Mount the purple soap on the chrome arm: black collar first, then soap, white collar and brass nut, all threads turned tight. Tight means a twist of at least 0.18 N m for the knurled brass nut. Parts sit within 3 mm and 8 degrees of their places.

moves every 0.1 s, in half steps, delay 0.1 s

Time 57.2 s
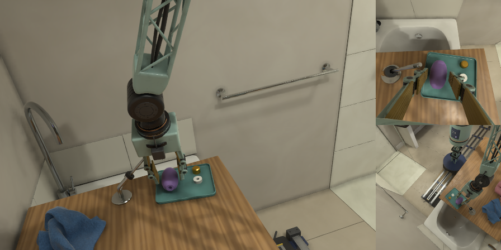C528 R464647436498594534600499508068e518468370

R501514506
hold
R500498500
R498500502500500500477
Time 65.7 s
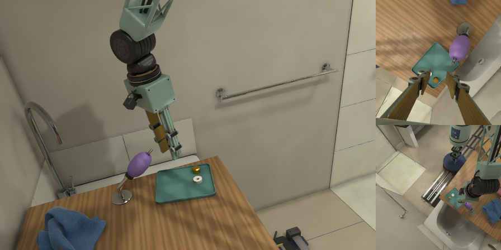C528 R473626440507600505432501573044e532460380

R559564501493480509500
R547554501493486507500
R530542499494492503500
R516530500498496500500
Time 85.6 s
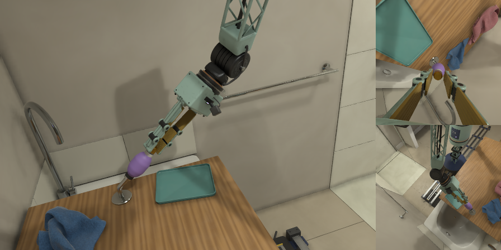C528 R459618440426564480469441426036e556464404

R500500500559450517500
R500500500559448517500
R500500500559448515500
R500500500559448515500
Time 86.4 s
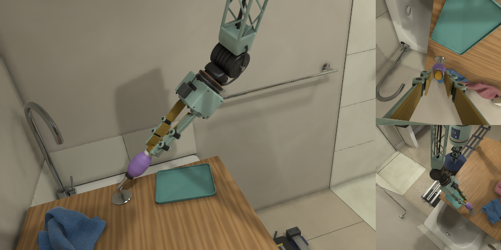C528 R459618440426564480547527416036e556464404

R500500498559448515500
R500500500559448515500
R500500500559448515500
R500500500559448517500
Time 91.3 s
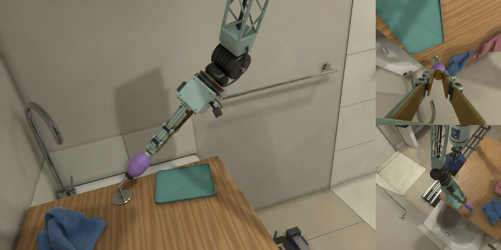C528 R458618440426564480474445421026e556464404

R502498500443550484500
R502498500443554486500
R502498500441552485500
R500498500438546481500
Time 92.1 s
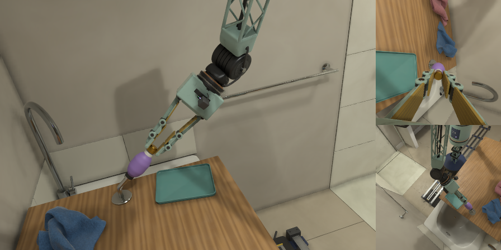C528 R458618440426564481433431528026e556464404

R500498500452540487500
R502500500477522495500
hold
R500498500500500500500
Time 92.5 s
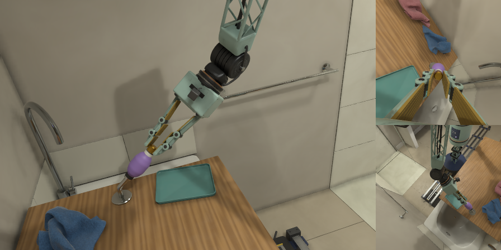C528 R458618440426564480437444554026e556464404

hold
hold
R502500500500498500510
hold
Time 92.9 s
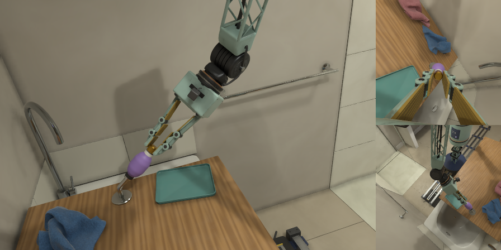C528 R458618440426564480437444554026e556464404

R502500500500500500500
hold
hold
hold
R498500500506496501500
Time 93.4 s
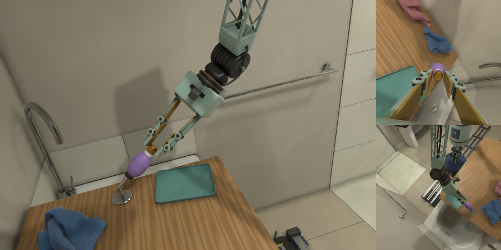C528 R459618440426564480437444554036e556464404

R498500500517486504500
R498500498529474508500
R500500500547460513500
R500500500557450516500
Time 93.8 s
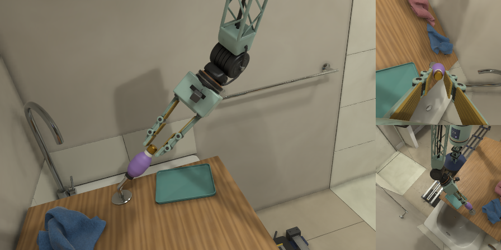C528 R458618439426565480433434533036e556464404

R500500500559448517500
R500500500559448515500
R500500500559448515500
R500500500559448517500
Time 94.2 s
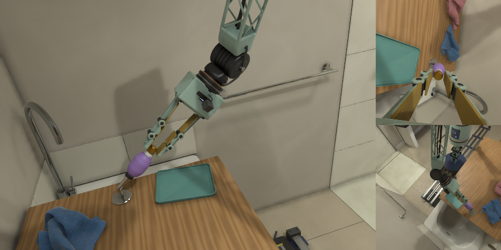C528 R458618440426565480441424473036e556464404

R500502500559448517500
R500500500559450515500
R500498500559450515500
R500500500559448515500
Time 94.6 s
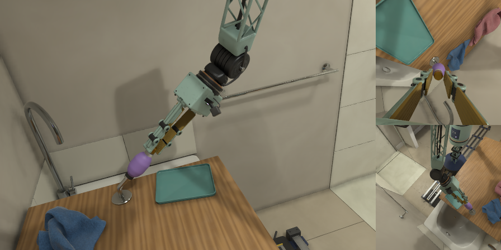C528 R458618439426564480471443423036e556464404

R500502500559448515500
R500500500559448517500
R500498500559448517500
R500500500559448515500
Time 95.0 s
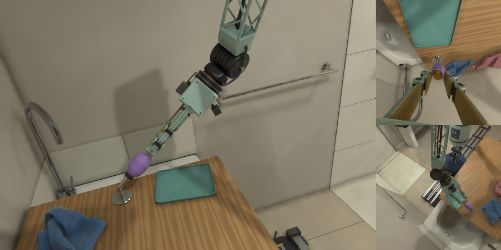C528 R458618440426564480513484402036e556464404

R500500500559450515500
R500500500559450515500
R500500500559448515500
R500500500559448517500
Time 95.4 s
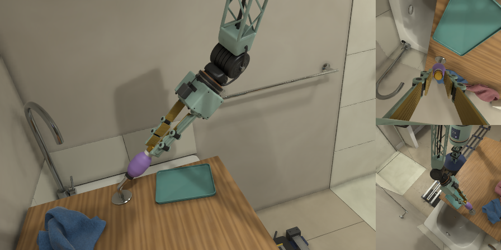C528 R458618440426565480549531418036e556464404

R500500500559448517500
R502500500559448515500
R500500500559448515500
R500500500559448517500
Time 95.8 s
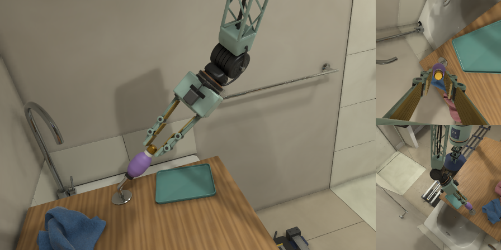C528 R458618440426564480567566465036e556464404

R500500500559448517500
R500500500559450515500
R500500500559450515500
R500500500559448515500
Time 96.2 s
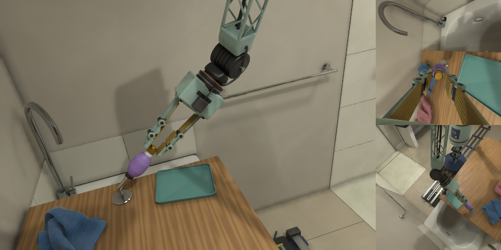C528 R458618440426564480559576525036e556464404

R500500500561448515500
R500500500559448517500
R500500498559448517500
R500502500559450515500
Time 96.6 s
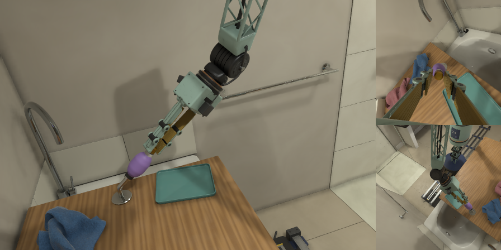C528 R458618439426564479529558576036e556464404

R500500500559450515500
R500500500553456514500
R500500500529474508500
hold
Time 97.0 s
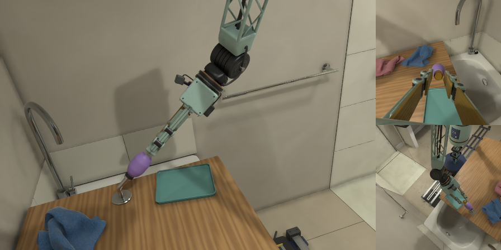C528 R458618439426564480494523597036e556464404

hold
R500500500498502500464
hold
R500500500500500500500
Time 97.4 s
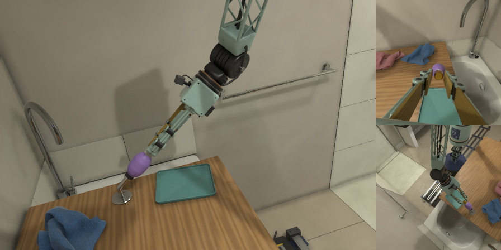C528 R458618439426564480493522597036e556464404

hold
hold
hold
hold
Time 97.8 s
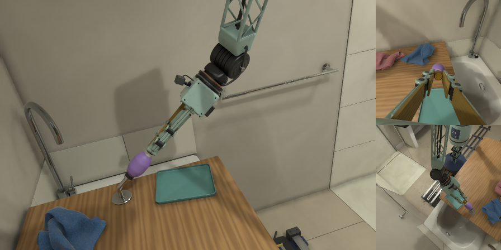C528 R458618440426564480493522597026e556464404

hold
R500500500475522494500
R500500500449544485500
R500500500441550485500
R500500500443550484500
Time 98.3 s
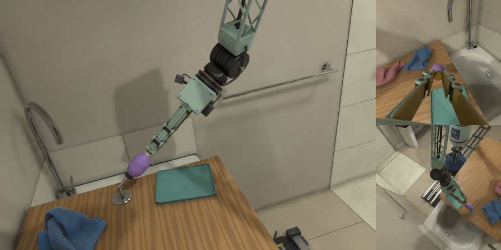C528 R458618440426565480520549585026e556464404

R502500500441552485500
R500500498441550485500
R500500498441550485500
R500500498441550485500
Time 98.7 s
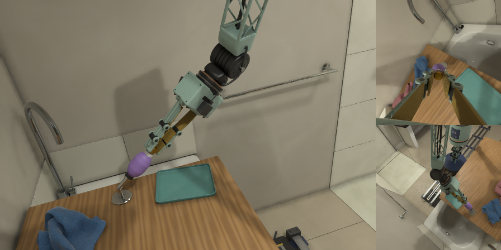C528 R458618440426564480554574540026e556464404

R502500500441550485500
R502498500441550485500
R502498500441550485500
R500498498441552485500
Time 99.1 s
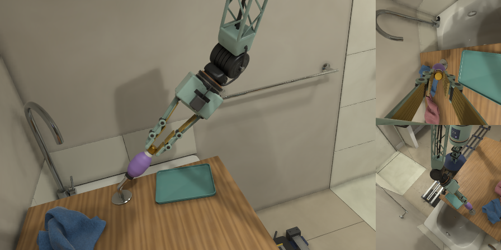C528 R458618440426564480567572482025e556464404

R500498498441552485500
R500498500441550485500
R502498500441550485500
R502498500441550485500
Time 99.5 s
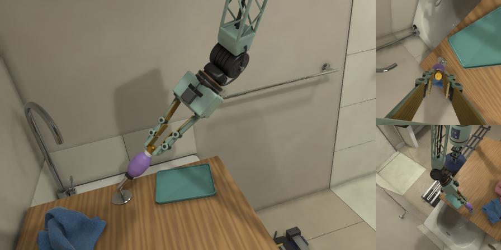C528 R458618440426565480557542429025e556464404

R502498500441552485500
R502498500441552485500
R502498500443550484500
R502498500443552484500
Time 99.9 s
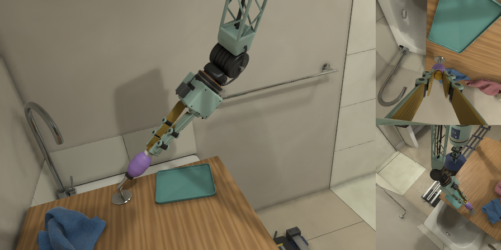C528 R458618440427565479525498403025e556464404

R502498500443552484500
R502498500441552485500
R502498500441552485500
R502498500443550484500
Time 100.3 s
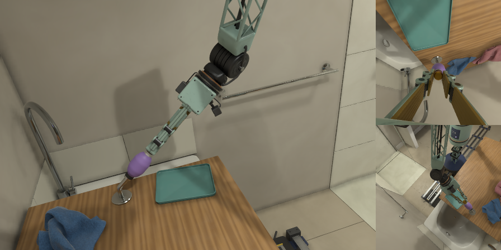C528 R458618440426565480483454413025e556464404

R502498500443550484500
R502498500441552485500
R502498500441552485500
R502498500443550484500
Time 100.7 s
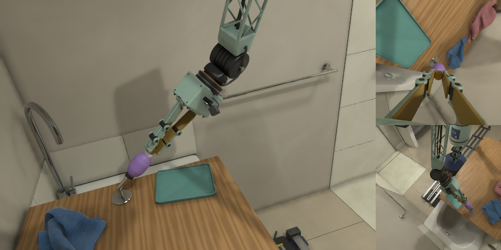C528 R458618440426564480449427455025e556464404

R502498500443550484500
R502498500441552485500
R502498500441552485500
R502498500441550485500
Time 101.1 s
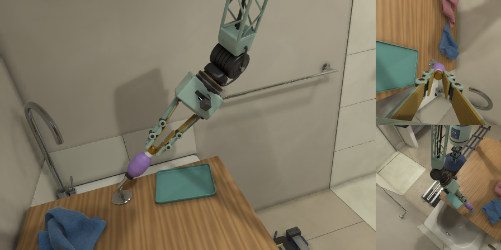C528 R458618440426564480433427513025e556464404

R502498500441550485500
R502498500452542487500
R502498500477520493500
hold
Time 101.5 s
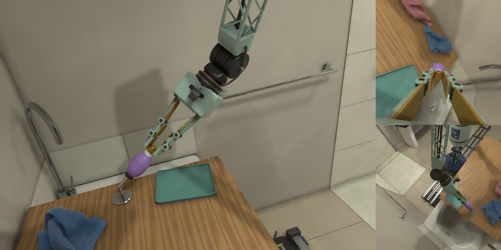C528 R458618440426565480436444554025e556464404

R502498500500500500500
hold
R502498500500500502510
hold
hold
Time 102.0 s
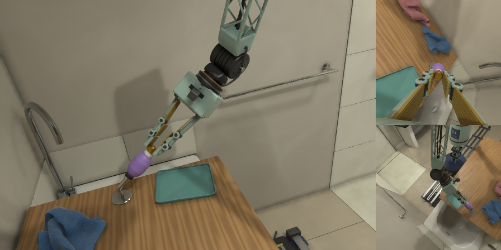C528 R458618439426564480437444554030e556464404

hold
R500502500506494501500
R498502500517486504500
R498500500531474507500
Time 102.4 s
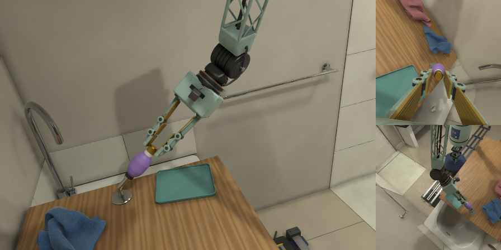C528 R458618439426564480435440547036e556464404

R500500500547460513500
R500500500557450516500
R500500500559448515500
R500500500559448515500
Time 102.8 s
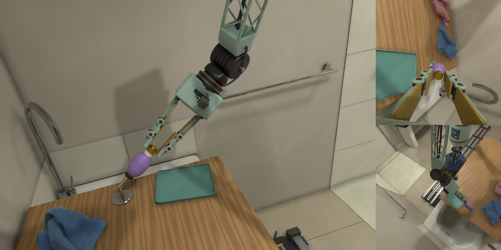C528 R458618439426564480435424495036e556464404

R500500500559448517500
R500500500559448517500
R500500500559448515500
R500500500559450515500
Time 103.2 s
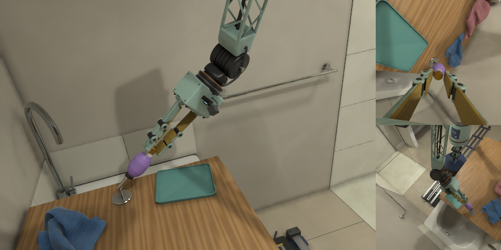C528 R458618439426564479458433439036e556465404

R500500500559448517500
R500500500559448517500
R500500500559450515500
R500500498561450515500
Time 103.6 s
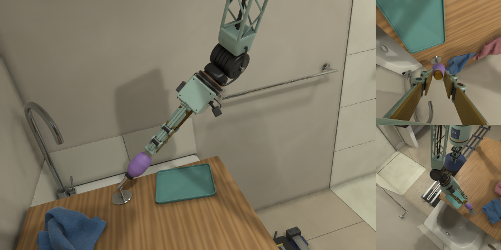C528 R458618440426564480497467406036e556464404

R500500500559448517500
R500500500559448515500
R500500500559448515500
R500498498559448515500
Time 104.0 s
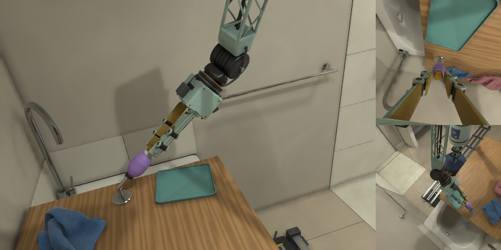C528 R458618439426564480537514408036e556464404

R500502502559448517500
R500500500559448517500
R500500500559450515500
R500500500559450515500
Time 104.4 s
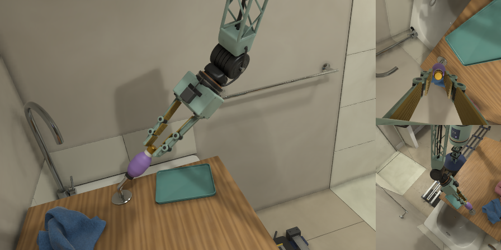C528 R458618439426564480563555445036e556464404

R500500500559448515500
R500500500559448515500
R500500500559448517500
R500500500559448517500
